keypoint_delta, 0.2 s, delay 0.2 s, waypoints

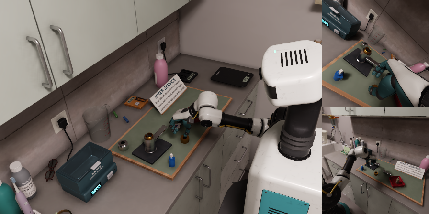R 21 903 1052, -6 100 4, -84 -7 53, 32, tips 15 23 124, 23 70 125, 6 70 125, -10 40 66, -21 39 60. Base. Camera 1022, -4 59 81, 100 7 0

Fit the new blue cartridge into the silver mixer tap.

R462503420503500499495498503t500500500i500501500m500500500r500500500l500500500 B500500500
